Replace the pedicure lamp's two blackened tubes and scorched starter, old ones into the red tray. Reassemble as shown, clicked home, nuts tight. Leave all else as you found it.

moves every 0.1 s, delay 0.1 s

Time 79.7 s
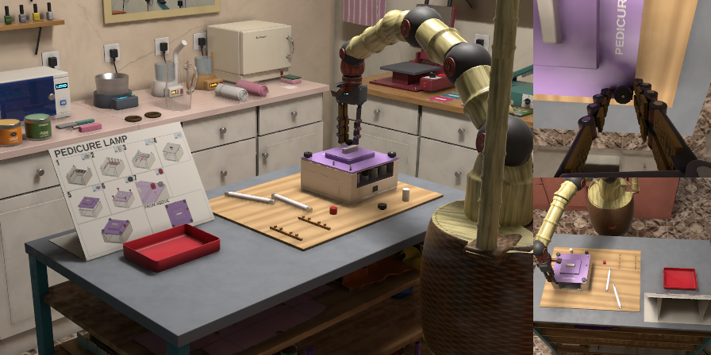C519 R564681884500600500439500579035e602577791

R500498498499561501500
R500498498499561500500
R500498499500560500500
R500498498500550500500
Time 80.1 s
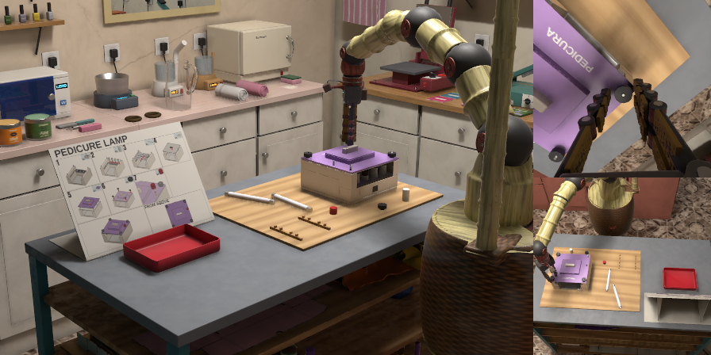C519 R564681884500600499510501599035e602578791

R500497498500537500483
R501497498500520500500
hold
hold
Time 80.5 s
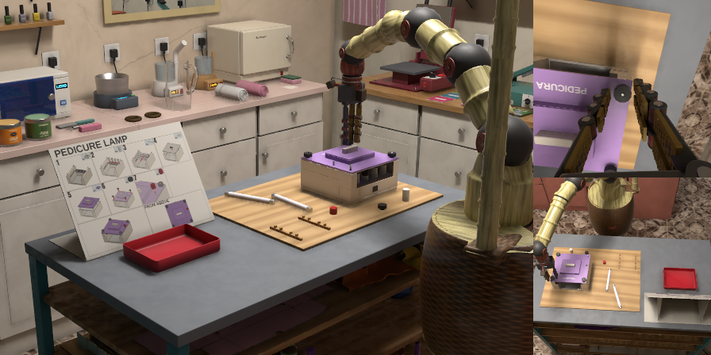C519 R564681884500600499561500579035e602578791

hold
hold
hold
hold
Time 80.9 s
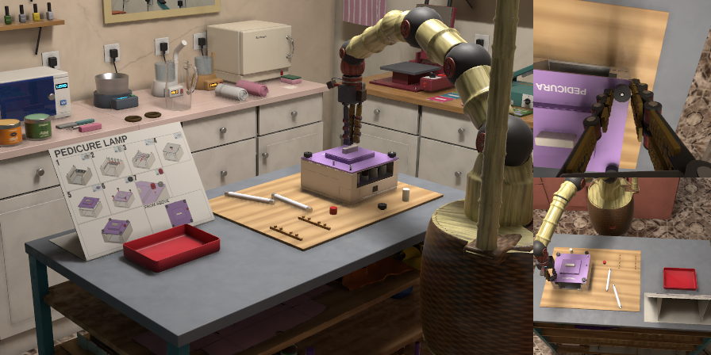C519 R565681884500600499561500579026e602578791

R500498498501498500500
R500498498501488500500
R500498498500475500500
R500498498500459500500
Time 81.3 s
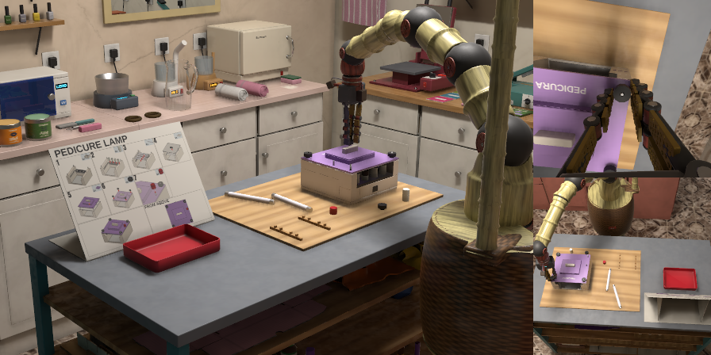C519 R565681884500600500552500585025e602578791

R500498498501446500500
R500498498501440500500
R499498497500438500500
R499498497500438500500
